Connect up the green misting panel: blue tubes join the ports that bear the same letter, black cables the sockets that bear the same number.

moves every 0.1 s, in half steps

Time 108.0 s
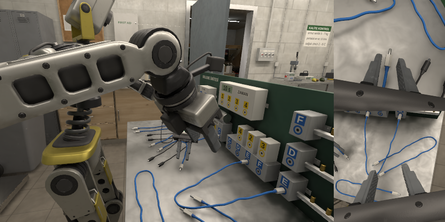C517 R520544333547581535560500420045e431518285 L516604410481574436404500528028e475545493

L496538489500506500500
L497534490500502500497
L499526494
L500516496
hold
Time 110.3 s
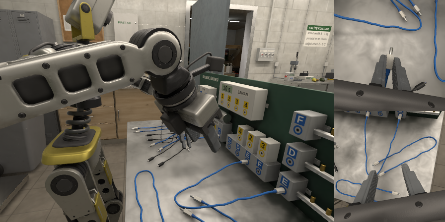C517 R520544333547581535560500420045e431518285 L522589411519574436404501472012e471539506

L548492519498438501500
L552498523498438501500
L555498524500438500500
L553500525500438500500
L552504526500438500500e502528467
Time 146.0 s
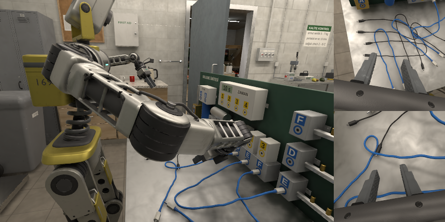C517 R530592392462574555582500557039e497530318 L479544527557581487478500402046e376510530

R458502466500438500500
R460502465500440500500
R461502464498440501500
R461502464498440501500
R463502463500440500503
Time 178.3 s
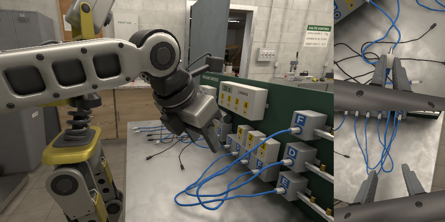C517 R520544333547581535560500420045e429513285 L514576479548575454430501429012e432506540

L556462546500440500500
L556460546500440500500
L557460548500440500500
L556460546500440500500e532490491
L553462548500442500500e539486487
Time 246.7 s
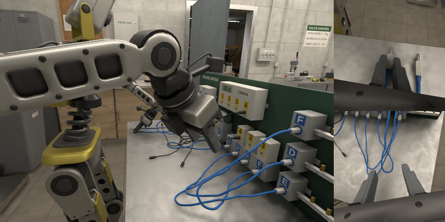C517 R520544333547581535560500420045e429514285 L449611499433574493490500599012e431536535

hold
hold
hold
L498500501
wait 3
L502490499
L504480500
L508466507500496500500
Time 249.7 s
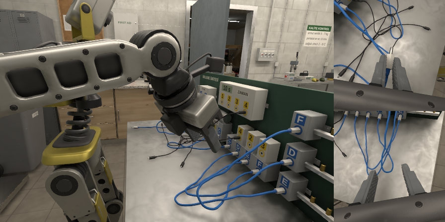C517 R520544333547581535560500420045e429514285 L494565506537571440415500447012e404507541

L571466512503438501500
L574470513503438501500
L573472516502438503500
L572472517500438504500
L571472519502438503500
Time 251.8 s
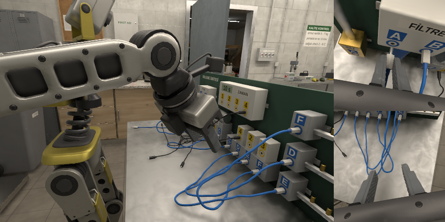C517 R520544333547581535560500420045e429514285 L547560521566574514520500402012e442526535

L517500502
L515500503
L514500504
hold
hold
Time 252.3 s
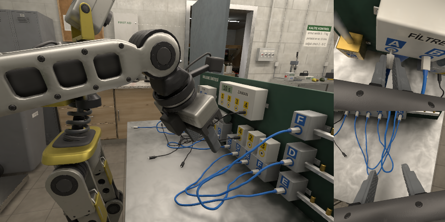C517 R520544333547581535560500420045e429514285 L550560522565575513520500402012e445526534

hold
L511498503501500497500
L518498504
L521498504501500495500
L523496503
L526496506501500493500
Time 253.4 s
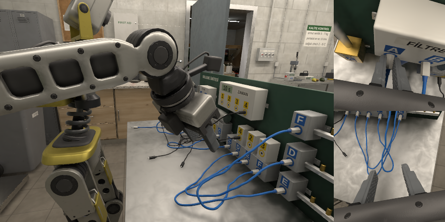C517 R520544333548580536560500420045e429514285 L552560522565575513520500402012e448527532

hold
L524496505501500493500
L514498504500500496500
L503500501501500497500
L496500500500502500500
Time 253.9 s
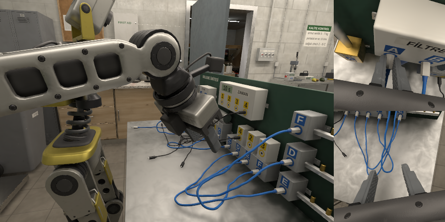C517 R521544333547581535560500420045e429514285 L552560522565575513520500402012e447527533

L495502499
hold
L495500499499500503500
hold
L495502499
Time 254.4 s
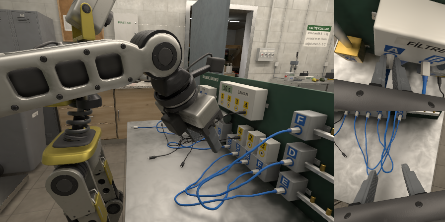C517 R521544333547581535560500420045e429514285 L552560522565575513520500402012e447527533

L498498501500500500500
hold
hold
hold
L500500500
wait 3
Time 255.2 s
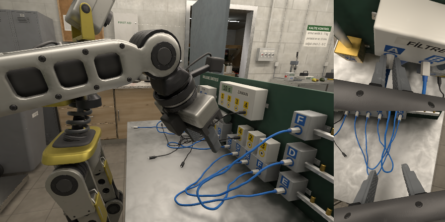C517 R520544333547581535560500420045e429514285 L552560522565575513520500402012e447527533

L498500501500500500510
L497500499500500500503
L495500499
L497500499501500502509
L498498501500500500515
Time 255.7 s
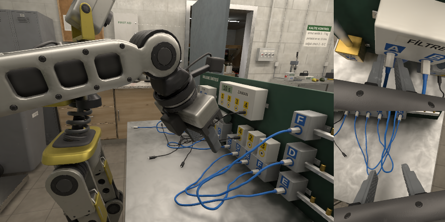C517 R520544333547581535560500420045e429514285 L552560522565575513520500402024e446526533

L495490499
L485482497
L468472495500498500500
L450468494500496500500
L432476493500492500500
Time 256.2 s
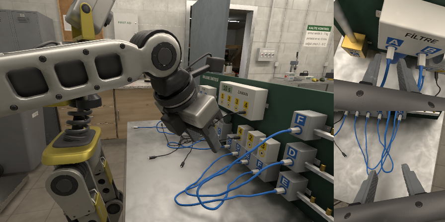C517 R521544333547581535560500420045e429514285 L545554521565575514521500402030e441524536

L415490493500488500500
L404502493500482500500
L395508493500480500500
L395514493500478500500
L403518495500478500504
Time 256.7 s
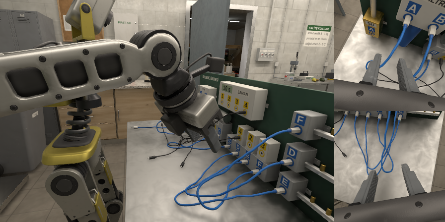C517 R520544333547581535560500420045e429514285 L520554519563574524536500407030e422518541

L435528503499474503500
L471542510499472503505
L509562516500470500500
L530576520500468500504
L530592517500468500500e555556480
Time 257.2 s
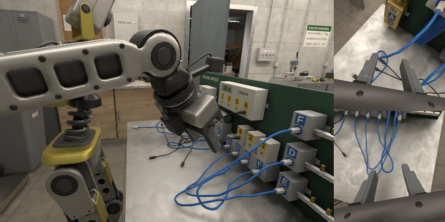C517 R520544333547581535560500420045e429514285 L514567522554574539559500419041e424524540

L520604511500470500503
L508602507500472500500
L500594504501474502500
L499572503500480500500
L498548501500488500500
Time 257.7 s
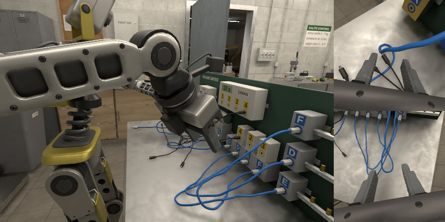C517 R521544333547581535560500420045e429514285 L517592524543575551577500436044e433537533

L498522501500494500500
hold
hold
L502508503500494500500
L506518506500488500492
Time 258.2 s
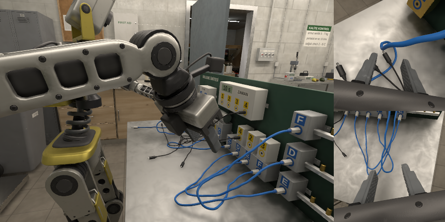C517 R520544333547581535560500420045e429514285 L516595524540574553580500440044e434539532

L510530510500478500500
L512540514500470500487
L511544515500470500500e536524470
L510542513500474500500e534516474
L507536512502482499500e524512482
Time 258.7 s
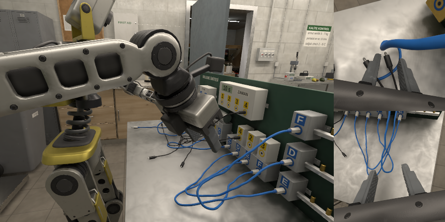C517 R521544333547581535560500420045e429513285 L519604527528575561591500458031e442545526

L505532509500492500500e514508488
L504522507500498500500e506504494
L502514503e503500498
hold
hold
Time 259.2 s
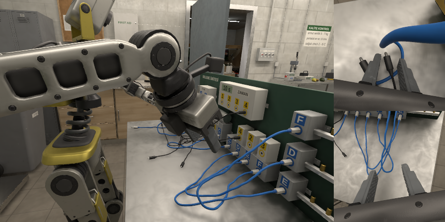C517 R520544333547581535560500420045e429514285 L520610529525574563593500464031e445546524

hold
L500506500498500501469
hold
hold
hold
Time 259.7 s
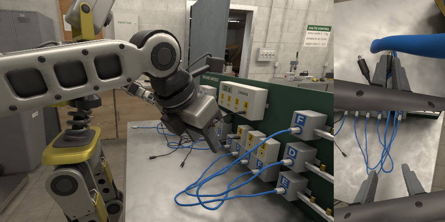C517 R520544333547581535560500420045e429514285 L521610529525574562593499464011e445546524

hold
hold
L495500499501502502500
L491494496499504503500e497486511
L486488496498514504500e489470525
L480482497495526503500
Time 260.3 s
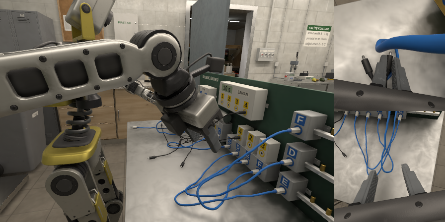C517 R521544333547581535560500420045e429514285 L518608528528575560590500457011e444544526

L470486496491540505500
L462494498489550509500
L460498502489556509500
L457500501490558510500
L454502501493558511500
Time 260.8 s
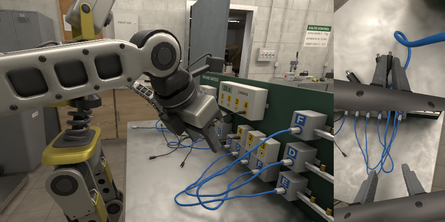C517 R520544333547581535560500420045e429514285 L508607528545583534560501420011e427531537

L453502499494560510500
L450502496495560507500
L445502492496560505500
L443502489499560503500
L442502487501560502500
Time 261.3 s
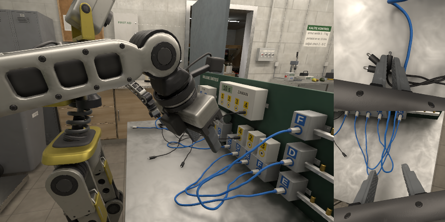C517 R520544333547581535560500420045e429514285 L494607526551586505509500400011e412518541

L445502485500556500500
L448502481500554500500
L450504469500552500500
L451506450499552498500
L451506426499550498500
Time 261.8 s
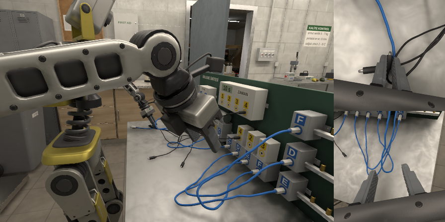C517 R520544333547581535560500420045e429514285 L480608517549585480462500407011e404511541

L454508407499548498500
L465508394498544497500
L479506390498536497500
L496504392496524498500
L516500394496514498500
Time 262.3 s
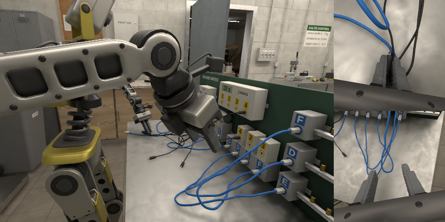C517 R520544333547581535560500420045e429514285 L475609489542583464435500424011e407515541

L533490401495504496500
L546478412494494494500
L556462424494488494500
L564446438495484491500e541536491
L567434448494480490500
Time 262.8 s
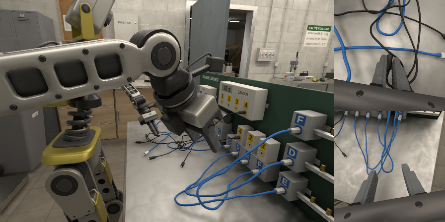C517 R520544333547581535560500420045e429513285 L489600469550579465442500419011e417528539

L568426454492476491500
L560416464493474492500
L547406473496474493500
L538404483499472494500
L534404492501470497500
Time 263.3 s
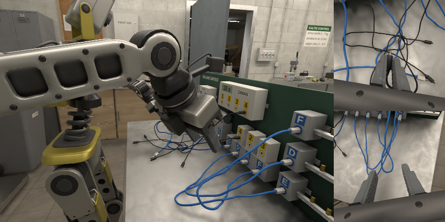C517 R520544333547581535560500420045e429513285 L502576461563574476464500407011e428534536

L547418494500470500500e573508479
L567440492500470500500e592506468
L590462488500468500500e602512453
L606478484500468500500
L609476482500470500500
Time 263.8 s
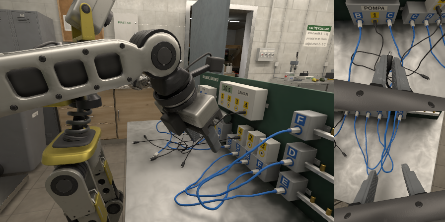C517 R520544333547581535560500420045e429514285 L524564458566574494491500400011e452537526

L606464484500470500500
L598450486502470499500
L592442487501470497500
L585446491499474498500
L576460496500482500500
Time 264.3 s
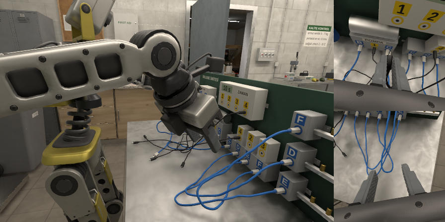C517 R521544333547581535560500420045e429514285 L549550455566575511517500401011e473533507

L564478503500490500500
L552494507501496497500
L539504508501498497500
L526506506
L513504502
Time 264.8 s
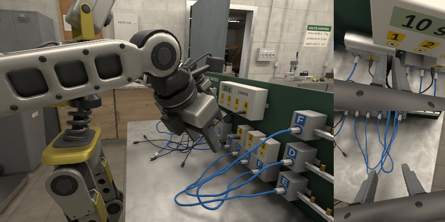C517 R521544333547581535560500420045e429514285 L560549456566574514521500402011e479530501

L505502501
hold
L500500500
hold
L504500502
L513500502499500503500
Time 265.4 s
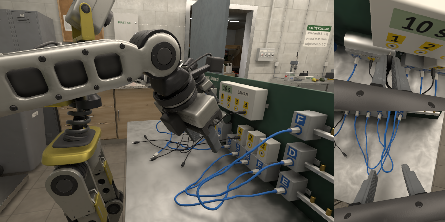C517 R520544333547581535560500420045e429514285 L561550457566574514521500402011e479530501

L518500504
L520498503500500500500
L517498502
L515500503
L514500504
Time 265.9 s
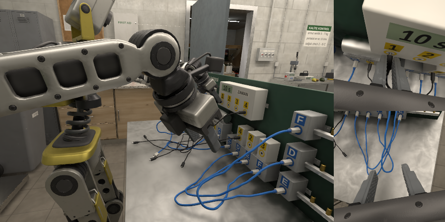C517 R520544333547581535560500420045e429514285 L565549457565575514521500402011e480528499

hold
hold
L512500505
L517500506
L521500509501500495500
L524500509501498493500
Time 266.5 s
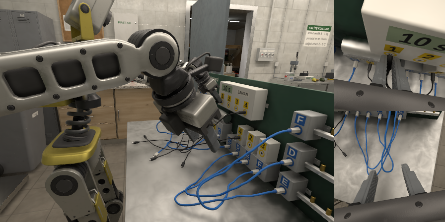C517 R520544333548581535560500420045e429514285 L565549457564576513520500402011e481528498

L527500510
L523498512
hold
hold
L517498509501498495500
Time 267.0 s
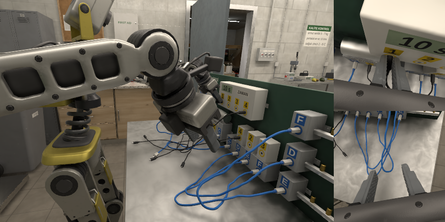C517 R520544333548581535560500420045e429514285 L566550458564576513520500402011e481528498

L509498504501500497500
L503498501
L497500499500500500500
L496500498
hold
hold
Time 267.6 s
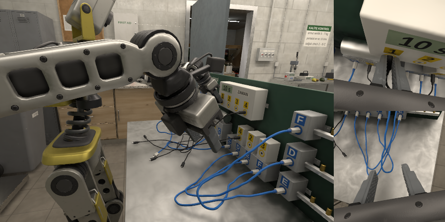C517 R521544333547581535560500420045e430514285 L566550458564576513520500402011e481528498

R514502504500506500500 L496500498499500503510
R532504512500514500500 L497500499499500503513
R554506522500526500500
R568510535501536497500 L498498501500500500507
R566512555501544497500 L495490499
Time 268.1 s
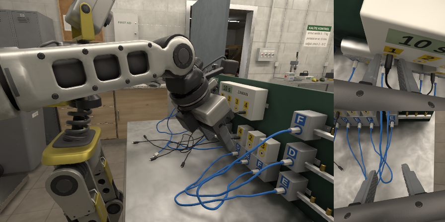C517 R531545337553580527545500411045e441510284 L566550457563576513520500402031e481528498

R552514572501548497500 L486482499
R532516588501550497500 L473472501
R512516601501550497500 L461468508500502500500
R501516607500550496500e654476569 L447472521500504500500
R499516607500550496500e659476598 L437480538499508503504
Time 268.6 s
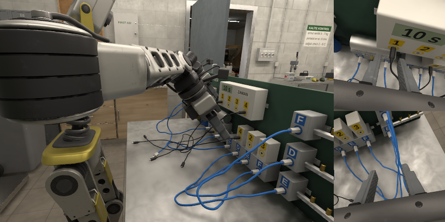C517 R538550361561579501502499400045e476504294 L557543459564576512519500402031e478526504

R499516607500550496500e652482621 L427492558499510503500
R496520606501550497500 L420498571499512503500
R488530601501550497500 L416504575500514504500
R479544592501550497500e583512653 L416504575500514504503
R470560581499548498500e558506651 L416504575499512503500
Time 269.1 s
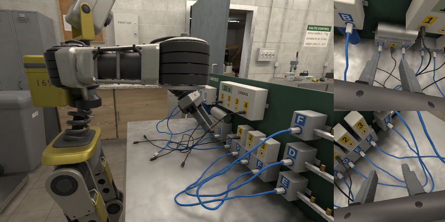C517 R535557388557577473457500409045e508504331 L536542476563578505508500400038e459528525

R464572574499548498500e539502646 L417502577499512503500e387482573
R460580567498548497500e521506642 L417504577500514504500e376466568
R458584563498548497500e507514638 L417502577500514504503e365456558
R458586563499548498500e492544624 L415504576499514503500e356444543
R457582566501548497500 L416504575499514503500
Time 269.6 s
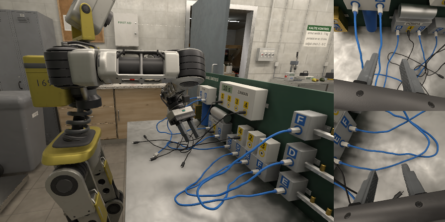C517 R525578406541575448422499437045e513509369 L514542497561579497496500400041e425519541

R458578560499544498500 L416504575500512504500
R463570553500540500500 L416502575502512503503
R474552540500530500500 L416502575501514502500
R483532526500518500500 L417500577499514503500e384408451
R491516512502508499500 L424498573499510503500
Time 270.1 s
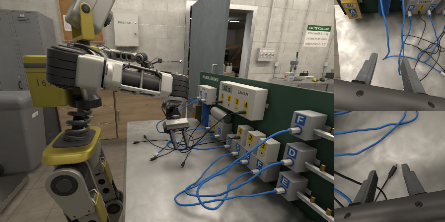C517 R516594418523574437406499465045e506524387 L491543516558581490483500401044e388491535

L433500564501510502500
L450502545501508502500
R502500499500500500500 L467502530501506502500
L483502514
hold
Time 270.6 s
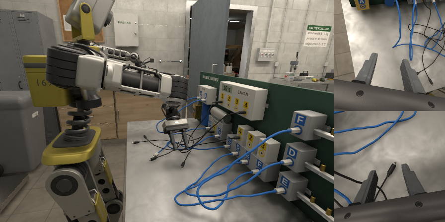C517 R516595418523574437406500466045e506525387 L479543527557581487478500403044e377486528

hold
hold
hold
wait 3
R501512495500500500497
R504528491500500500492
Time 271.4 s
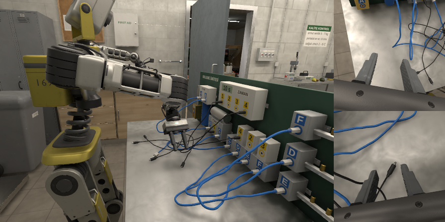C517 R516597417523574437406500466037e506525387 L479543527557581487478500403044e377486528

R507546484
R510556481
R508554482
R506542487
R504528491
